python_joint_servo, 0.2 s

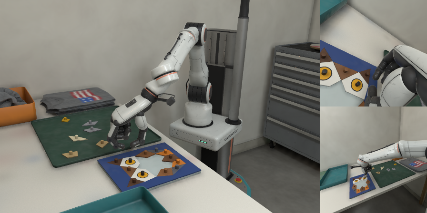R joints -16 21 88 -56 60 55, 730 94 53, 3 -3 -100, 82 -57 4, 6, tips 24 47 155, 25 86 156, 9 62 105, -14 58 93, -31 55 85. Torso joints 299. Base. Camera 1448 772 575, -75 -56 -35, -60 80 1
arm.servo_j([-0.287, 0.362, 1.543, -0.972, 1.046, 0.955])
arm.gripper.move(0.006)
arm.move_thumb(0.024, 0.047, 0.155)
arm.move_index(0.025, 0.086, 0.156)
arm.move_middle(0.009, 0.062, 0.105)
arm.move_ring(-0.014, 0.058, 0.093)
arm.move_little(-0.031, 0.055, 0.085)
torso.move(0.299)
base.move(0.000, 0.000, 0.000)

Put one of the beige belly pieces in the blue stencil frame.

arm.servo_j([-0.143, 0.265, 1.681, -0.805, 0.787, 0.749])
arm.move_middle(0.008, 0.062, 0.105)
arm.move_ring(-0.014, 0.058, 0.094)
arm.move_little(-0.030, 0.056, 0.084)
